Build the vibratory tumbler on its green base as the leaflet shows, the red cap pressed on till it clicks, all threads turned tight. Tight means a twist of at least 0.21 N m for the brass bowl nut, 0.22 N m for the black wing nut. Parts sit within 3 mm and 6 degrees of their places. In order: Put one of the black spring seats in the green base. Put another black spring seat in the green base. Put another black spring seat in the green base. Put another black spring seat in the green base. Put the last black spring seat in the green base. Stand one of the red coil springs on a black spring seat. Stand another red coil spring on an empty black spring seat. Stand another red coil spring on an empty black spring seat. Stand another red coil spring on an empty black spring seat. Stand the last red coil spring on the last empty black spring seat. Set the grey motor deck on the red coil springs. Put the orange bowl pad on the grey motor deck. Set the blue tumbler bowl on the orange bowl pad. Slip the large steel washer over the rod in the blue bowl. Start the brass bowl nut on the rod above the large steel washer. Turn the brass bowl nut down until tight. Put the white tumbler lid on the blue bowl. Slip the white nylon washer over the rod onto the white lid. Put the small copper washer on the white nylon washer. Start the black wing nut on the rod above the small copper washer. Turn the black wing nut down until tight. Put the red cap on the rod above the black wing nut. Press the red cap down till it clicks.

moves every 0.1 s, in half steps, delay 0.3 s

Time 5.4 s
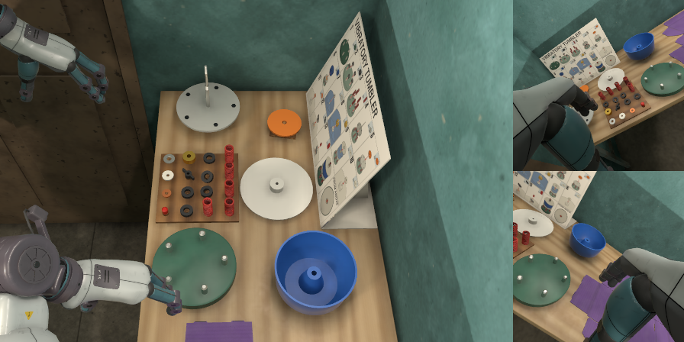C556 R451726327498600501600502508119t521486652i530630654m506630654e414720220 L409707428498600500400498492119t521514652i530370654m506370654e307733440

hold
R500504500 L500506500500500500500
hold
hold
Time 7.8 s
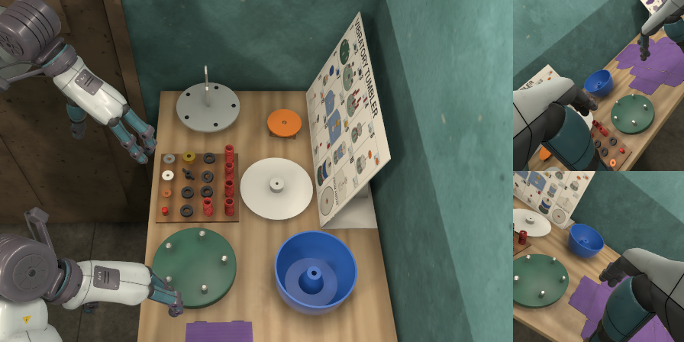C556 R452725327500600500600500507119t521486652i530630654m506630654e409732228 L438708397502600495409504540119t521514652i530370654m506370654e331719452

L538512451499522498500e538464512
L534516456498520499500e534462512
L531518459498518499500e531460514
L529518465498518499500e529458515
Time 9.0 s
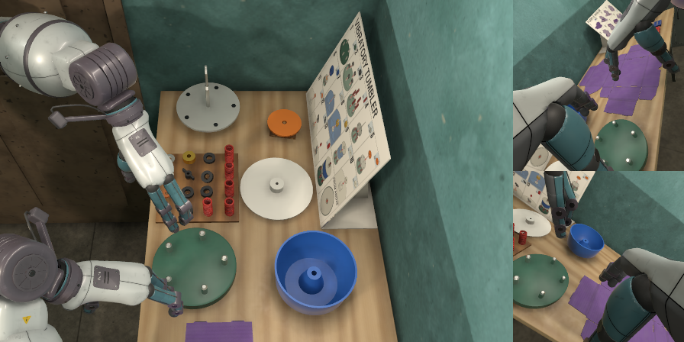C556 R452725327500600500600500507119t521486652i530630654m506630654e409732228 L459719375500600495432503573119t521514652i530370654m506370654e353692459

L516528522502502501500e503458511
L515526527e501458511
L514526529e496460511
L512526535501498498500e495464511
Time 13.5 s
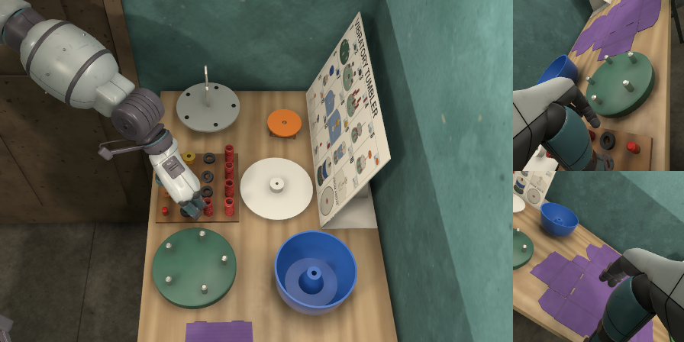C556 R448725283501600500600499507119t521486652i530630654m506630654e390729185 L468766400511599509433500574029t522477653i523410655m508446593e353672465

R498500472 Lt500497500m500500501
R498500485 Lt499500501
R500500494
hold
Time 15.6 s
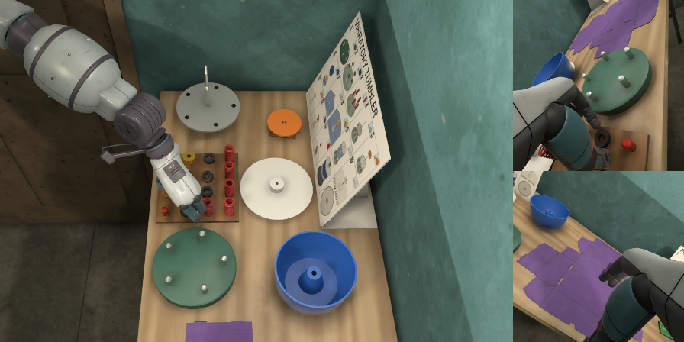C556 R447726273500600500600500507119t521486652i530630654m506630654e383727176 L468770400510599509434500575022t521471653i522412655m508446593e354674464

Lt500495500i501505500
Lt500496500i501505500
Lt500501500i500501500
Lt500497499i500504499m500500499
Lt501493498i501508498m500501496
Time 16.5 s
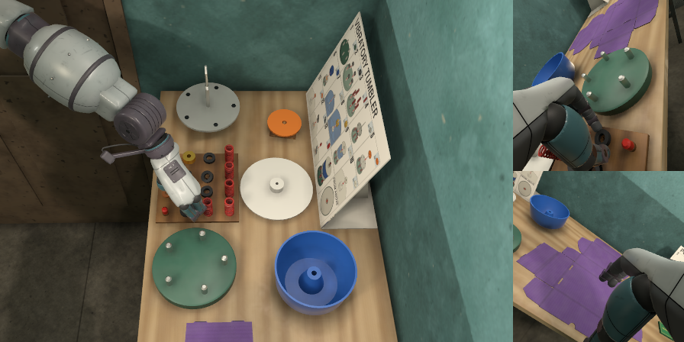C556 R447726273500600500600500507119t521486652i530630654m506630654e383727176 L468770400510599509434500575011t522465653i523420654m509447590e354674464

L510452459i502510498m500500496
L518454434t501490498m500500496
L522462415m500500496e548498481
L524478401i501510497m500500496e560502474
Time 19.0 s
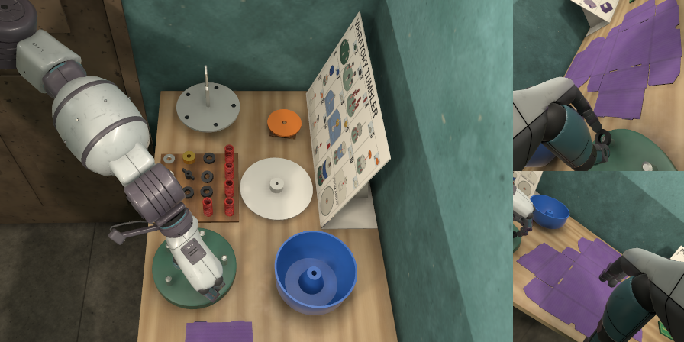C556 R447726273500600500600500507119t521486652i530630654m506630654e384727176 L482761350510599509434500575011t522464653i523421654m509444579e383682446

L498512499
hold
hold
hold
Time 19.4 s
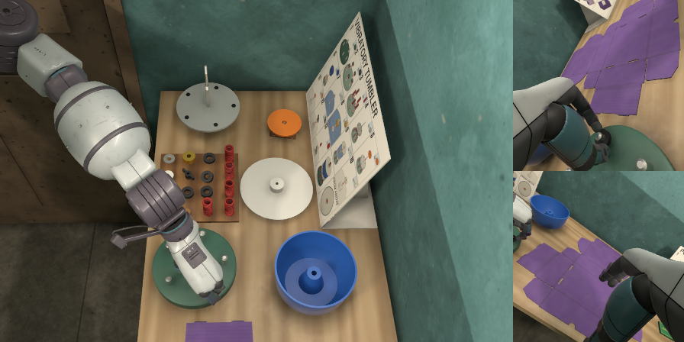C556 R447726273500600500600500507119t521486652i530630654m506630654e383726176 L481766350510599509434500575011t522464653i523421654m509444579e384683445

Lt501495499i501505499
Lt499500500i500501500
Lt500501500i500499500
hold
Lt500501500i500499500
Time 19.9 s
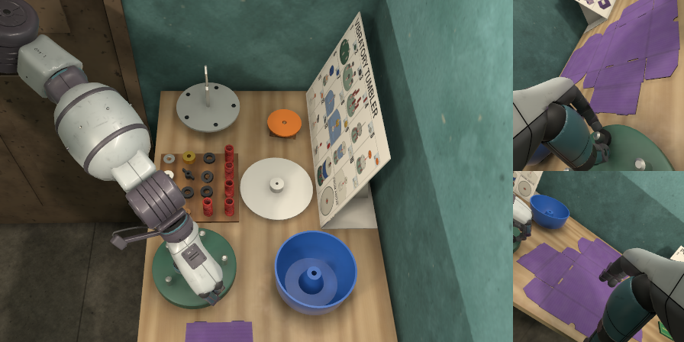C556 R447726273500600500600500507119t521486652i530630654m506630654e383726176 L482766350510599509434500575012t522465653i523420655m509444579e384683445

Li500499500
Lt500505500i499495500m500500501
Lt500506500i499494500m500501506
Lt500505500m500502509
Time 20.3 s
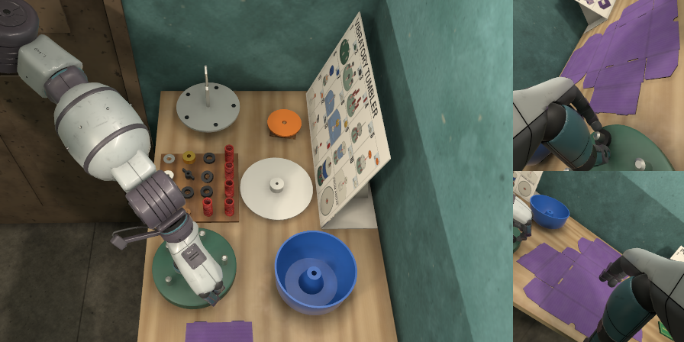C556 R447726273500600500600500507119t521486652i530630654m506630654e383726176 L482766350510599509434500575015t521467653i523418655m509444579e384683445

Lt500502500m500502509
Lm500500507
Lm500498504
L500494500m500500503
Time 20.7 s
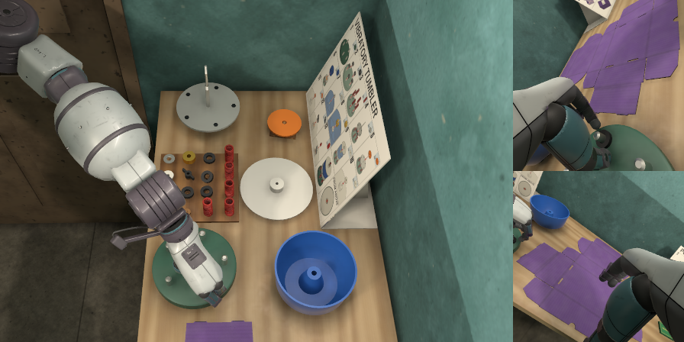C556 R447726273500600500600500507119t521486652i530630654m506630654e383726176 L482766350510599509434500575022t521472653i522412655m509447587e384683445

L500486500m500500502
L500472500m500500502
L500462500
L498460514
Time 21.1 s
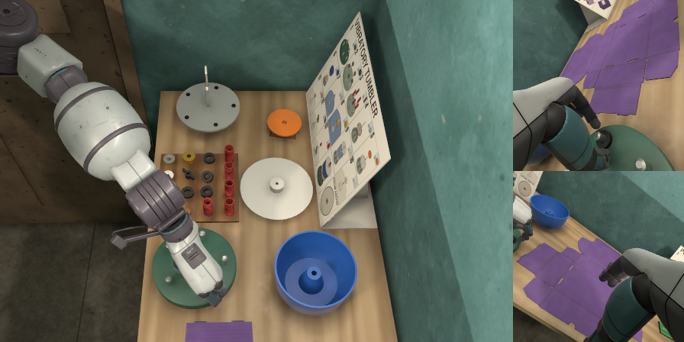C556 R447726273500600500600500507119t521486652i530630654m506630654e383726176 L482765350510599509434501575022t521472653i522412655m509446592e384682446

L492470539500498500500
L485480571
L480490594500496500500e442474545
L477494608e435472547
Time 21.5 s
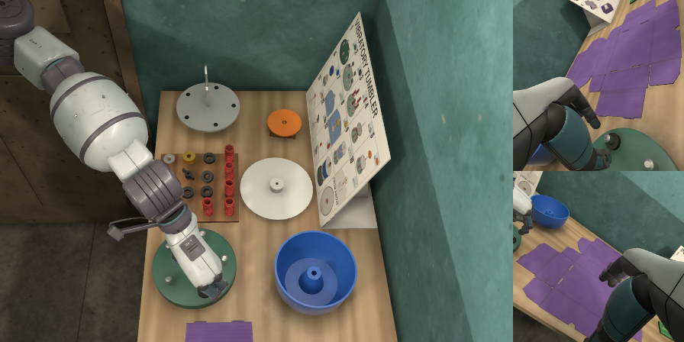C556 R447726272500600500600500507119t521486652i530630654m506630654e383726176 L481757353511599509433501574023t521472653i522412655m509446593e381679449

L476496612499496502500e430476544
L476496612499494502500e429478539
L477496610500494500500e433480534
L475500609500496500500e434480532
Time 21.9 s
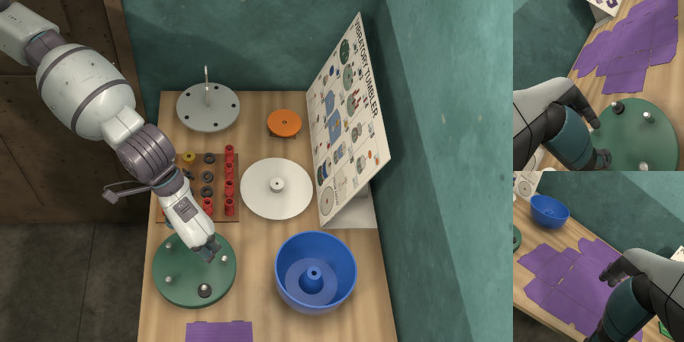C556 R447726273500600500600500507119t521486652i530630654m506630654e383727176 L476756375510599509431501573023t521472653i522412655m509446593e367674458

L477496608500496500500e437480527
L480506599500496500500e448484520
L483524583500496500500
L487542557
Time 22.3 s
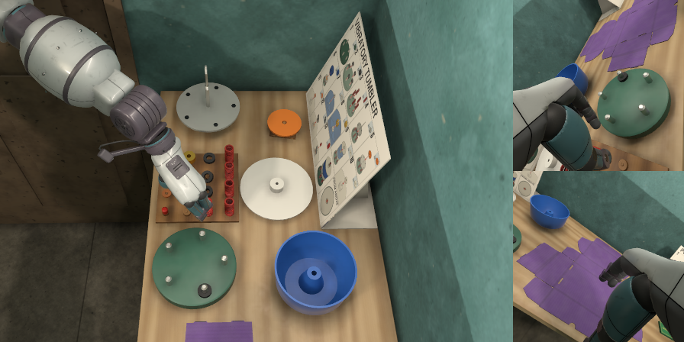C556 R447726273500600500600500507119t521486652i530630654m506630654e383727176 L471755399511599509429501570023t521472653i522412655m509446593e353669465

L494550532501498502500
L498544512
L499534502
L500518500
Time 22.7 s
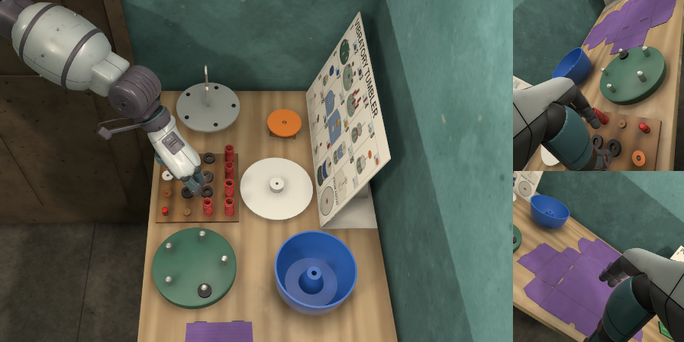C556 R447726273500600500600500507119t521486652i530630654m506630654e383726176 L468762412510599509427501569023t521472653i522412655m509446593e347670467

hold
hold
L500500500
hold
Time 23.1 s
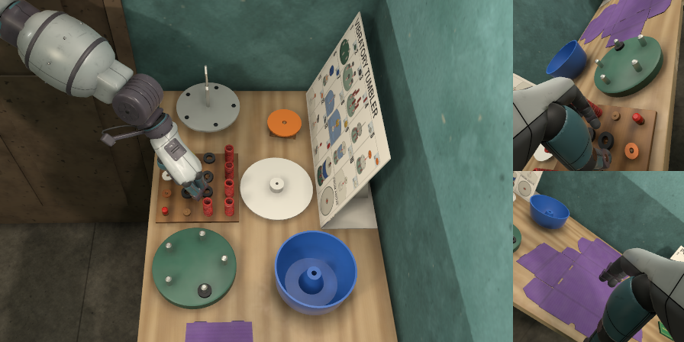C556 R447726273500600500600500507119t521486652i530630654m506630654e383726176 L468767412509599510427500569023t521472653i522412655m509446593e348671466

L500504500
L500512500
L500516500501500498500
L500514500
L500508500
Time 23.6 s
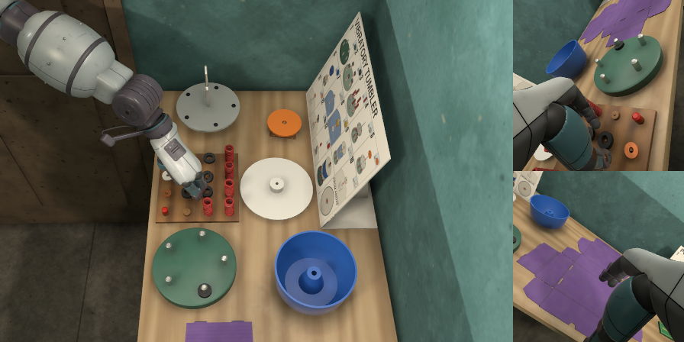C556 R447726273500600500600500507119t521486652i530630654m506630654e383726176 L468768412509599510427500569023t521472653i522412655m509446593e348672466

hold
hold
hold
Lt500497500i500503500
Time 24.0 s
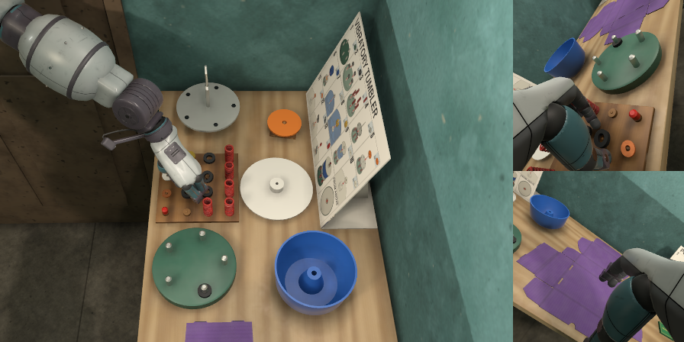C556 R447726273500600500600500507119t521486652i530630654m506630654e383726176 L468770412510599510427501569023t521472653i522412655m509446593e349673466

Lt500493500i501507500
Lt500490500i501510500
Lt500498500i500502500
Lt501495499i501505499m500500497
Lt501491497i501509497m500501496
L500492500t501489497i502510497
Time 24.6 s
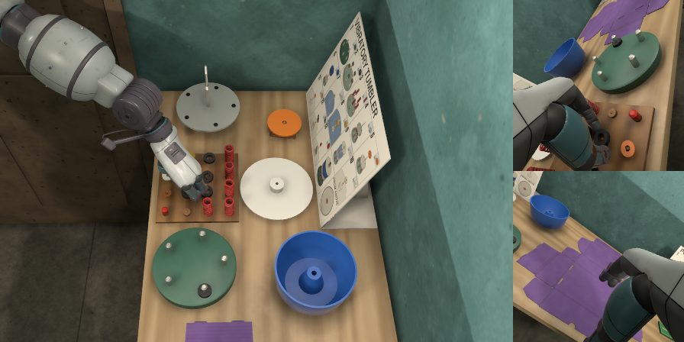C556 R447726273500600500600500507119t521486652i530630654m506630654e383726176 L468770412510599510427501569013t521466653i523418655m509446593e349673466

L500478500t501489497i502511497m500500496
L498466487t501490498m500500496
L495462461t501492498i501508498m500500496
L492466431t500495499i500505499m500500496e513490498
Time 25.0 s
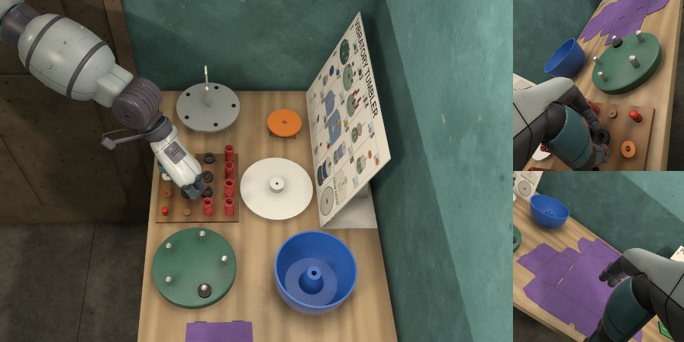C556 R447726273500600500600500507119t521486652i530630654m506630654e383726176 L468768412510599510427501569011t522464652i524420654m509446589e348672466

L491474405t500496500i500503500m500500496e525496493
L491478393i500504499e533504489
L488478388t501494499i501506499m500499497
L488480390t501493498i501507498
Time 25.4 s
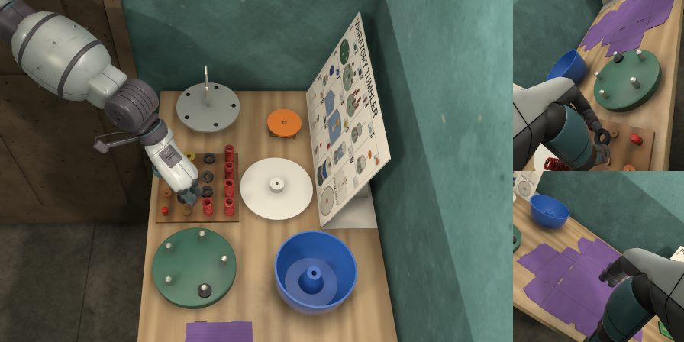C556 R447726273500600500600500507119t521486652i530630654m506630654e383726176 L467761399511599510427501569012t521465653i523419654m509446583e350670466

L489484392t501491498i501508498m500499498
L489490398i501509498m500499498
L491498407t501490498i502510498e545518476
L490504422e542516477
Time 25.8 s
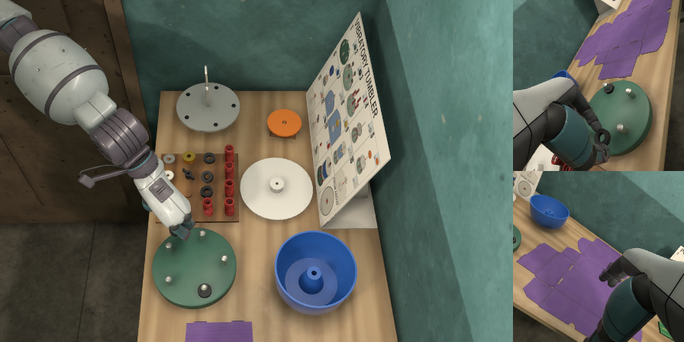C556 R447726273500600500600500507119t521486652i530630654m506630654e383727176 L464757376510599510427501568012t522465653i523419654m509445580e359674462

L494502438t501489497i502511497
L495506455t501491498i501510498
L497508474498500499500t500494499i500506499
L497512489t500496499i500505499m500500501
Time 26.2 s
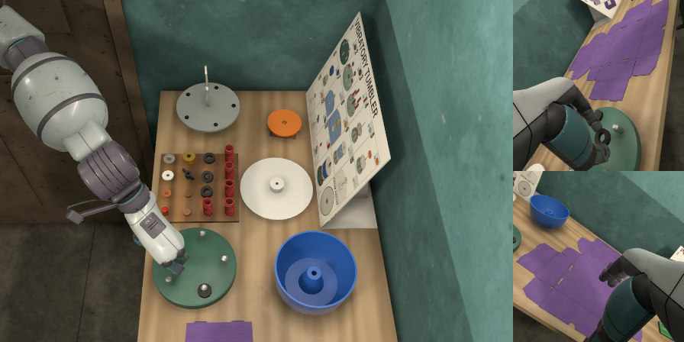C556 R447726273500600500600500507119t521486652i530630654m506630654e384727176 L463757358510599510427500568012t522464653i524420655m509444579e367678457

Lm500500502
hold
L500502500i501505499m500501502
hold
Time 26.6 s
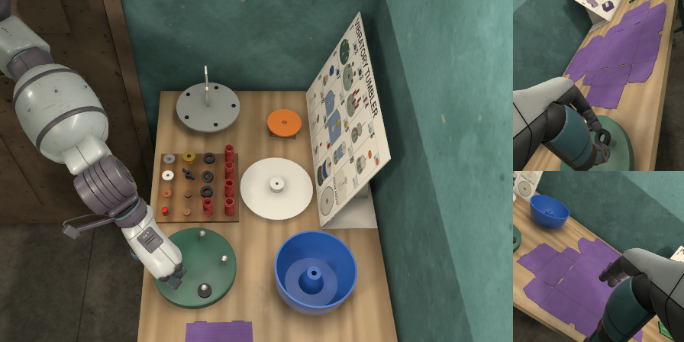C556 R447726273500600500600500507119t521486652i530630654m506630654e384727176 L462758355510599509427501568013t521465653i523420655m509444580e369680456

L500504500
L502506501
L502512501
L502514501
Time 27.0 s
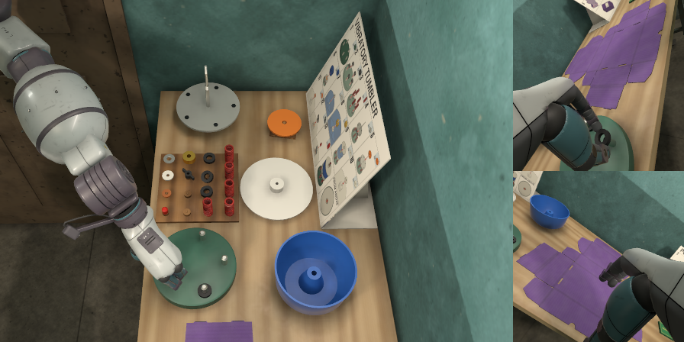C556 R447726273500600500600500507119t521486652i530630654m506630654e384727176 L462759355510599509427501568012t521465653i523420655m509445581e369680456

L500518500
L500524500
L498526499
L500520500
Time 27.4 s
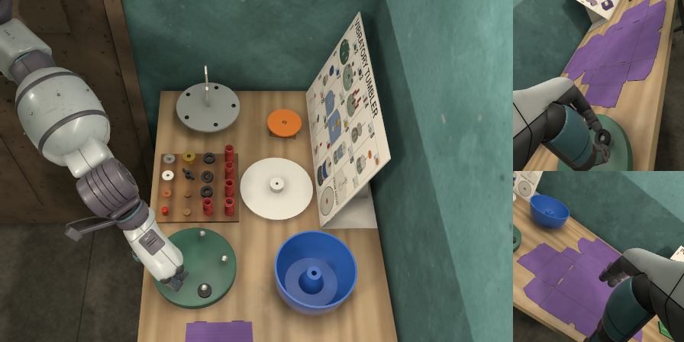C556 R447726273500600500600500507119t521486652i530630654m506630654e384727176 L463762355510599509427501568012t521465653i523420655m509445581e369681455

L500512500
L500506500
hold
hold
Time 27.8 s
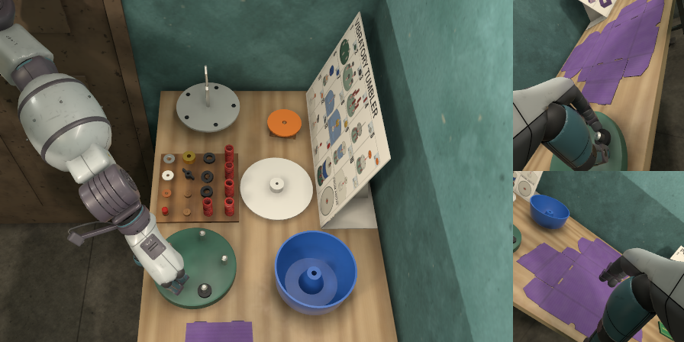C556 R447726273500600500600500507119t521486652i530630654m506630654e384727176 L463766355510599509427501568012t521465653i523420655m509445581e370683455

hold
hold
L499502502
hold
Lt501494499
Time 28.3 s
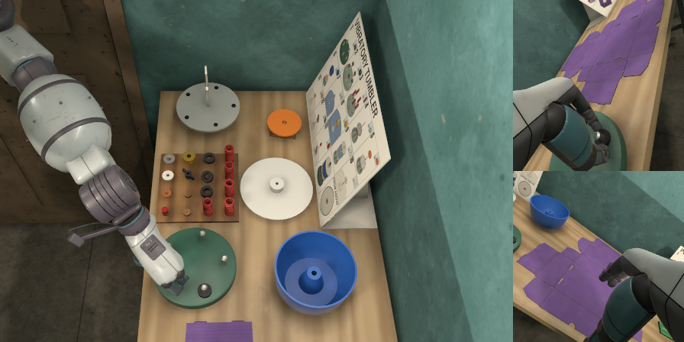C556 R447726273500600500600500507119t521486652i530630654m506630654e384727176 L463766354511599509427501568012t521465653i523420655m509445581e370683455

Lt501493498i501507498m500499499
Lt501491498i501508498
Lt501493499i501506499
Lt500498500i500502500m500501500
Lt500501500i500499500m500501501
Lt500501500
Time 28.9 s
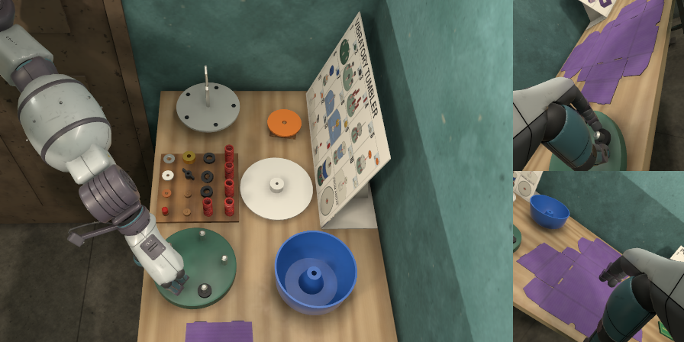C556 R447726273500600500600500507119t521486652i530630654m506630654e384727176 L463766355511599509427501568012t522464653i523420655m509444581e369683455

Lt500501500i500499500
Lt500502500i500499500
Lt500504500i499496500
Lt500507500i499492500m500500503
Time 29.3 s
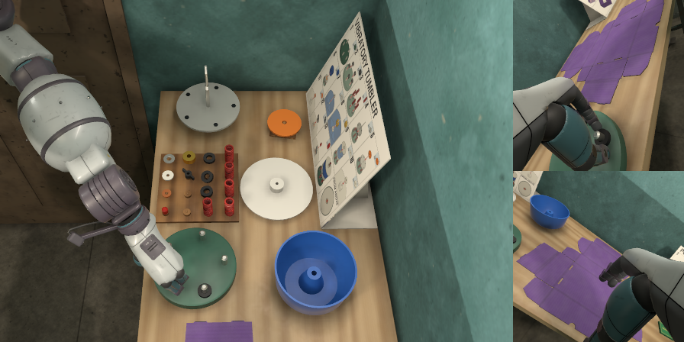C556 R447726273500600500600500507119t521486652i530630654m506630654e384727176 L462766355510599509427501568014t521466653i523418655m509445581e369683455

Lt500508500i499492500m500500507
Li499493500m500500508
Lt501505500m500500507
L500492500m499500505
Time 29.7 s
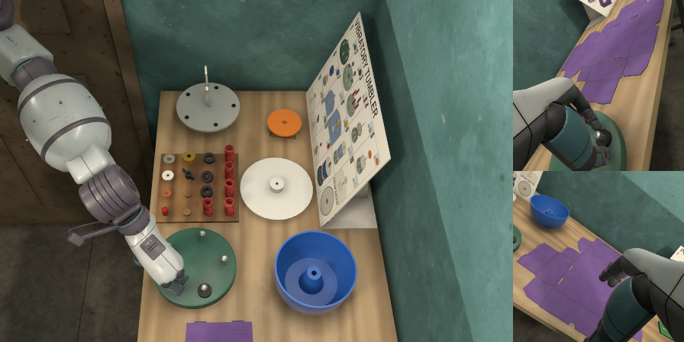C556 R447726273500600500600500507119t521486652i530630654m506630654e384727176 L462766355510599509427501568020t521470653i522413655m509445583e369683455

L500482500t501499500
L502466501t500492499i501506499m500500501
L501458502t500488499i501511499m500500496e500474506
L506460523t499499500i500502500m500500501
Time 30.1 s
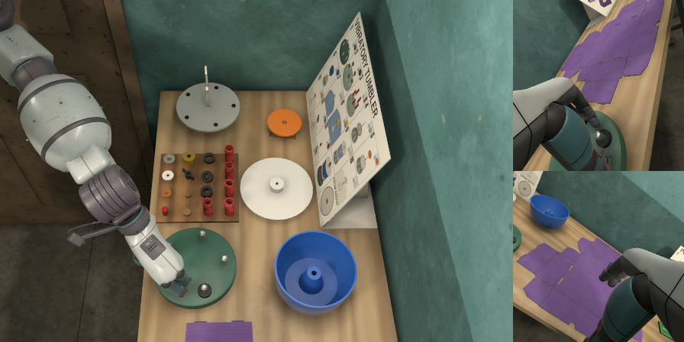C556 R447726273500600500600500507119t521486652i530630654m506630654e384727176 L462765355510599509427501568028t522476653i522408655m509446592e369683455

L510470549t500501500i500501500m500500501
L516482578499502502500t500505501i500497501
L521490594500504500500m500500501
L523494603500504500500
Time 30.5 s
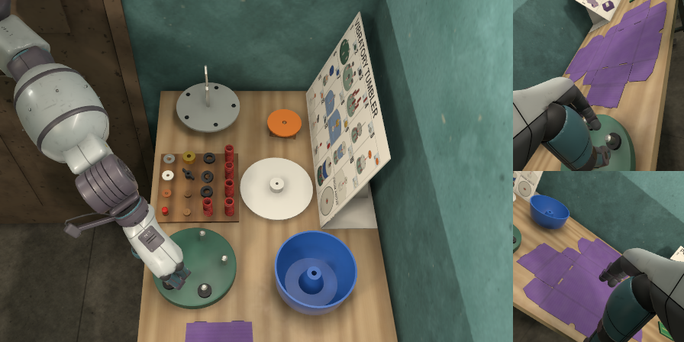C556 R447726273500600500600500507119t521486652i530630654m506630654e383727176 L463757358511599510427501568018t521468653i522414654m508446591e367677458

L522494605e464472521
L522492605500502500500
L523494603500504500500
L523496603
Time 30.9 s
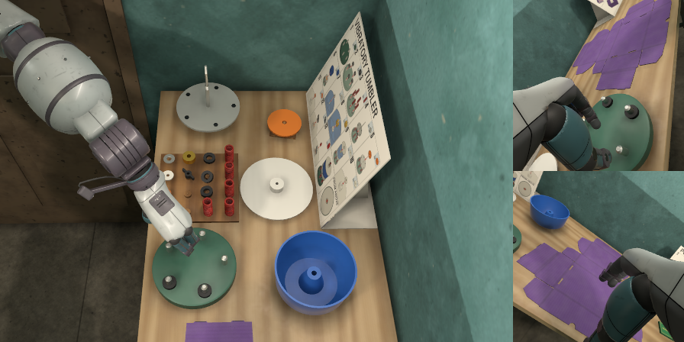C556 R447726273500600500600500507119t521486652i530630654m506630654e384727176 L467755378511599509429501570022t521472653i523412655m509446593e358672463

L523498603501502502500
L523508603501502502500
L523520601500504500500e493500502
L523528597e498504499
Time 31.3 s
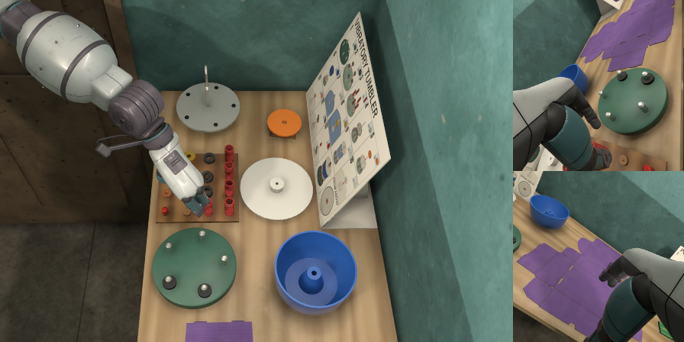C556 R447726273500600500600500507119t521486652i530630654m506630654e384727176 L472754400511599509430501572022t521472653i523412655m509446593e353669465

L520530592e503510497
L517532581502502501500e506514495
L514528569e510514495
L512526556
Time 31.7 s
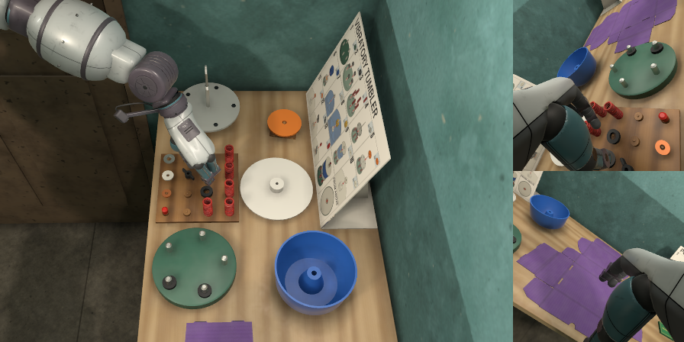C556 R447726273500600500600500507119t521486652i530630654m506630654e383726176 L477758422510599508432501573022t521472653i523412655m509446593e352671465

L511522541501502498500
L504524522
L500522508
L501510502
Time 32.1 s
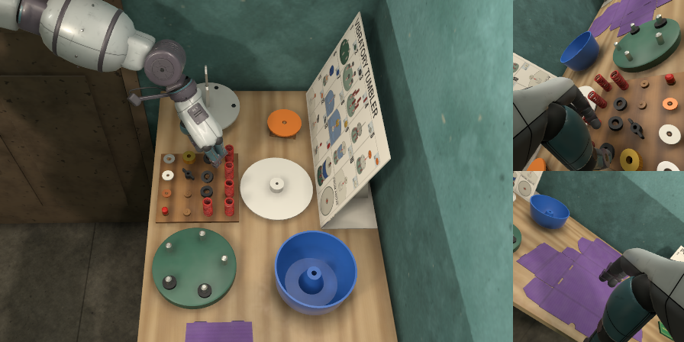C556 R447726273500600500600500507119t521486652i530630654m506630654e383727176 L480764436510599508433501574022t521472653i523412655m509446593e354674464

hold
hold
hold
hold
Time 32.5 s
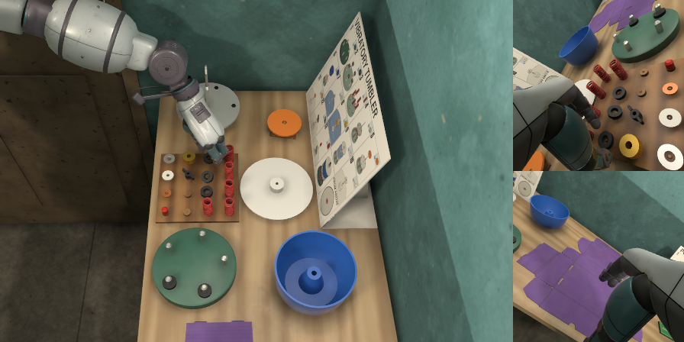C556 R447726273500600500600500507119t521486652i530630654m506630654e383727176 L480767438511599508433501575022t521472653i523412655m509446593e354675463

L498506499
L498512499
L498514499
L500510500
L500506500
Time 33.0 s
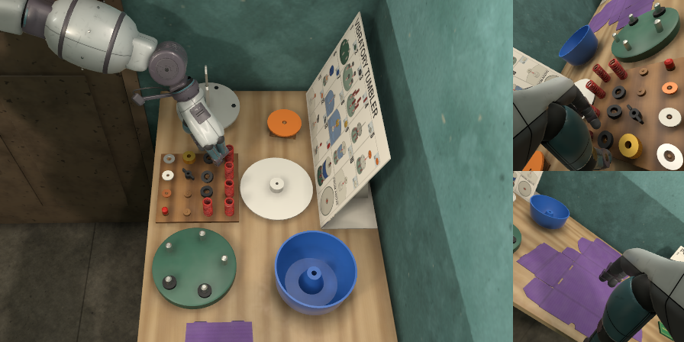C556 R447726273500600500600500507119t521486652i530630654m506630654e383727176 L480768437511599509433501575022t521472653i523412655m509446593e354676463

hold
hold
hold
hold
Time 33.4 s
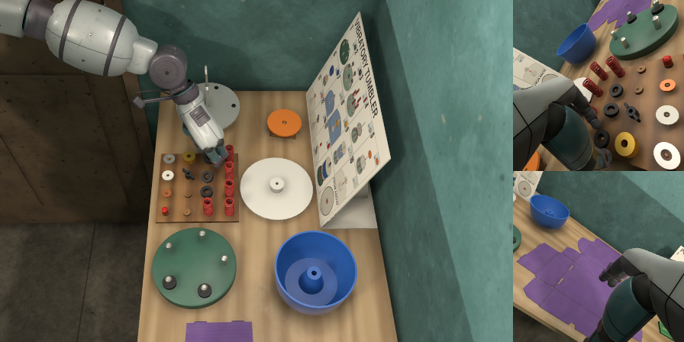C556 R447726273500600500600500507119t521486652i530630654m506630654e383727176 L480770437511599509433501575022t521472653i523412655m509446593e354676463

Lt500497500i500503500
Lt500494500i500506500
Li500506500
Lt500495500i501506500
Lt500496500i501505500
Lt499500500i500502500
Lt500496499i500506498m500500499
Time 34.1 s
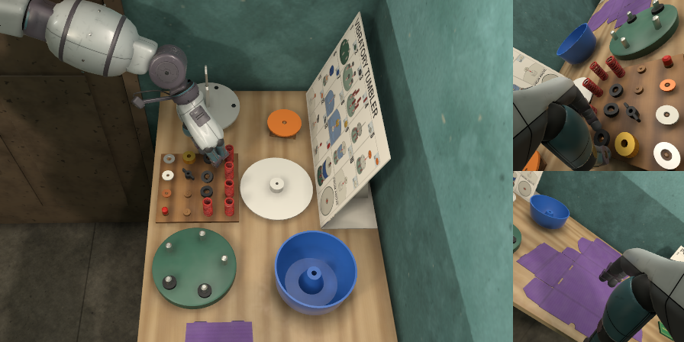C556 R447726273500600500600500507119t521486652i530630654m506630654e383727176 L480770437511599509433501575014t522466653i523418655m509446593e354676463

Lt501491498i501510497m500500496
L500498500t501488497i502512497
L500484500m500500496
L501468498t501488497i502511497m500500496
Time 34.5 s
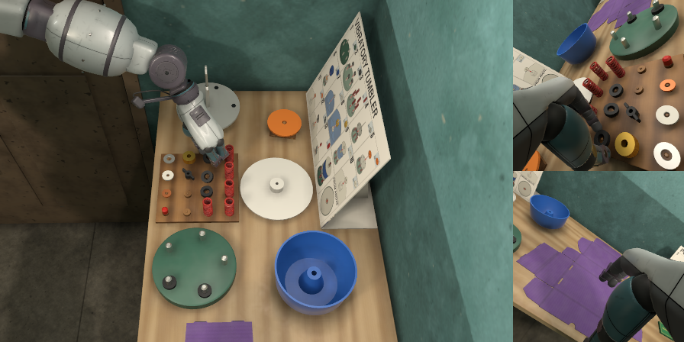C556 R447726273500600500600500507119t521486652i530630654m506630654e383727176 L480770437511599509433501575012t521466653i523421655m509446591e354676463

L503458482m500500496
L507456458m500500496
L510458432501500502500m500500496e515478498
L514460412e520478496
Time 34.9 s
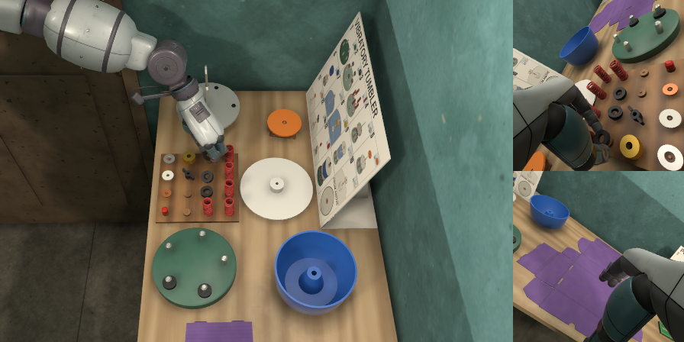C556 R447726273500600500600500507119t521486652i530630654m506630654e383727176 L480764436511599509433501575011t522465653i524421655m509446586e353674464

L515468402m500500496e528488492
L516480400e531496488
L516488398e536500484
L517492396498500499500m500498498e541502481
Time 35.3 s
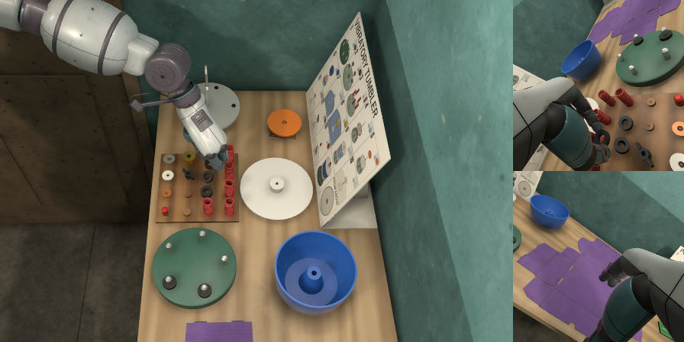C556 R447726273500600500600500507119t521486652i530630654m506630654e383727176 L483756419510599509433500574011t522465653i524421655m509446582e358671463

L516498398
L515502398
L516504400
L514508406e549508471
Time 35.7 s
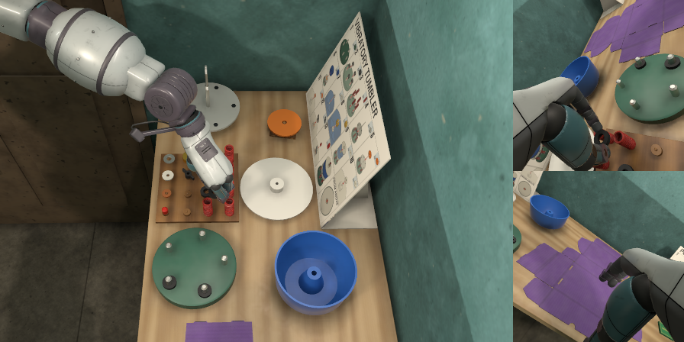C556 R447726273500600500600500507119t521486652i530630654m506630654e384727176 L486754397510599509433500574012t522465653i524421655m509444579e366671459

L513510416e544506472
L511508428
L508506440
L506506454
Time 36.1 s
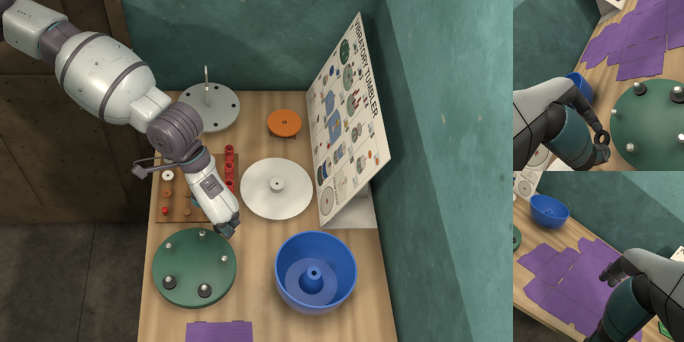C556 R447726273500600500600500507119t521486652i530630654m506630654e384727176 L489756377510599509433500574012t522465653i524421655m509444578e376673453

L504508472
L502512486
L499510496
hold
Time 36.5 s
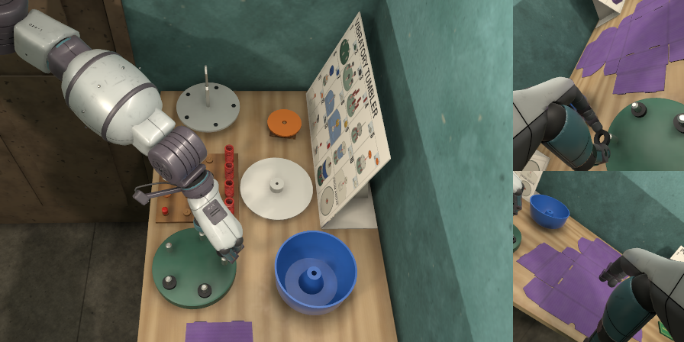C556 R447726273500600500600500507119t521486652i530630654m506630654e383727176 L491757367510599509433500574012t522465653i524421655m509444578e382675449

L500500500
hold
hold
hold
L500504500
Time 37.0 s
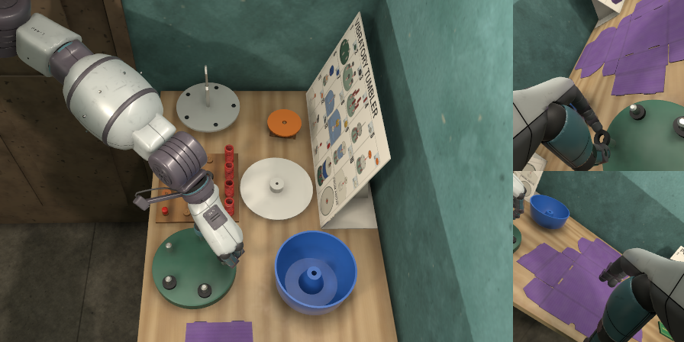C556 R447726273500600500600500507119t521486652i530630654m506630654e383727176 L491758366510599509433501574012t522465653i524421655m509444578e382676449

L502510499
L502514499
L500516500
L500520500
L500524500
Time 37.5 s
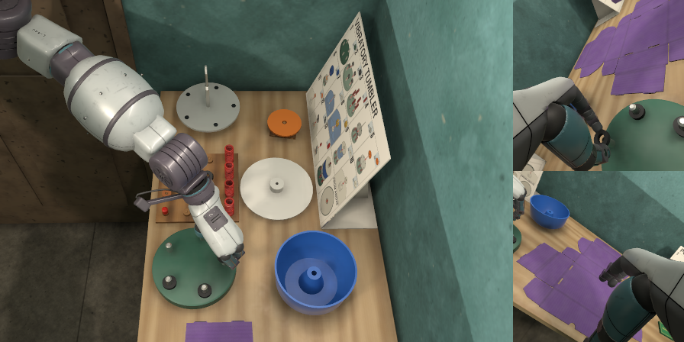C556 R447726273500600500600500507119t521486652i530630654m506630654e383727176 L491760366510599509433500574012t522465653i524421655m509444578e382677448

L500522500
L500518500e503500497
L500510500
hold
